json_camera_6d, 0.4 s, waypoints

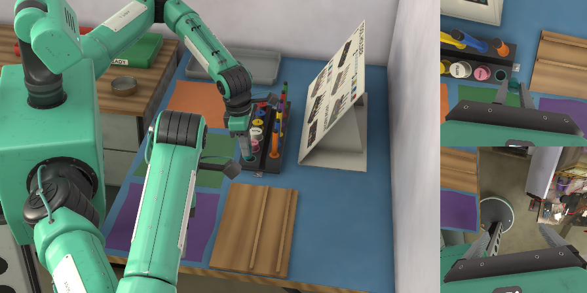R -80 146 1170, -8 80 59, 16 60 -79, 110. L 72 4 1768, 17 81 56, -19 59 -79, 25. Base. Camera 1158, 0 -80 -60
{"right": {"position": [-0.080, 0.146, 1.170], "rotation": [0.983, -0.038, 0.177, 0.164, 0.597, -0.785], "gripper": 0.110}, "left": {"position": [0.072, 0.004, 1.768], "rotation": [0.967, -0.032, -0.253, -0.187, 0.586, -0.789], "gripper": 0.025}, "base": [0.000, 0.000, 0.000]}

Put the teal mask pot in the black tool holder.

{"right": {"position": [-0.080, 0.146, 1.170], "rotation": [0.983, -0.038, 0.177, 0.164, 0.597, -0.785], "gripper": 0.110}, "left": {"position": [0.082, 0.002, 1.805], "rotation": [0.967, -0.031, -0.251, -0.185, 0.589, -0.786], "gripper": 0.022}, "base": [0.000, 0.000, 0.000]}
